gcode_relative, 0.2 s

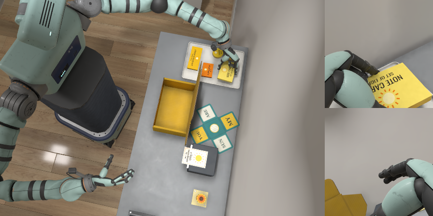R 508 -262 236, 19 97 -13, 95 -15 27, 81, tips 13 -10 103, 18 89 104, 3 90 105. L 712 347 46, 8 -54 -84, -99 -16 0, 45, tips 13 0 105, 13 -80 107, 6 -37 58. Base. Camera 681 -267 1280, -12 24 -96, 89 45 0

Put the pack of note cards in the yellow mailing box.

T1 G91 G1 X-0.3 Y0.1 Z0.2
T2 G91 G1 X-0.5 Y-0.3 Z12.3 A0.0 B0.0 C0.0 S30.6
T2 M100 (middle) 0.0 0.0 -1.2
